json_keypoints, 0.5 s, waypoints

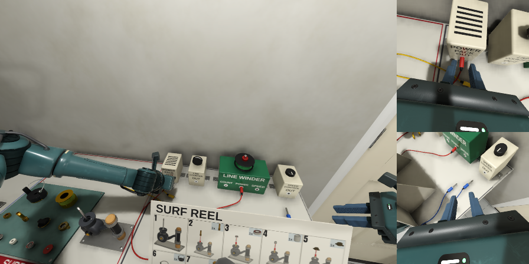R 396 -348 158, 34 55 -76, 85 -53 0, 28. L 511 205 57, 62 -4 -78, -8 -100 -1, 30. Base. Camera 117 13 592, 82 12 -56, 15 -99 0
{"right": {"points": [355.3, -414.2, 249.0, 375.5, -335.4, 157.5, 416.7, -360.9, 157.5]}, "left": {"points": [436.4, 210.6, 150.5, 509.2, 180.6, 56.6, 513.4, 230.1, 57.2]}, "base": [0.0, 0.0, 0.000]}

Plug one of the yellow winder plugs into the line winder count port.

{"right": {"points": [355.5, -414.0, 249.0, 375.8, -335.3, 157.5, 416.9, -360.8, 157.5]}, "left": {"points": [416.4, 244.6, 182.2, 455.6, 182.5, 84.1, 487.0, 221.0, 84.9]}, "base": [0.2, 0.0, -0.001]}
